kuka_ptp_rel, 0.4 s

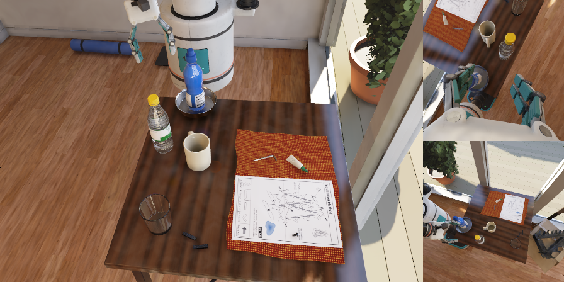R joints 17 -1 141 18 76 -34, 427 -37 277, 31 22 -92, 28 -95 -14, 90. Torso joints 350. Camera 1259 294 853, -65 -14 -75, -16 99 -5

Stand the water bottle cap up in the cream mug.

PTP_REL {A1 -2.58, A2 13.44, A3 3.85, A4 -2.54, A5 0.30, A6 -5.31}
GRIP(94.3)
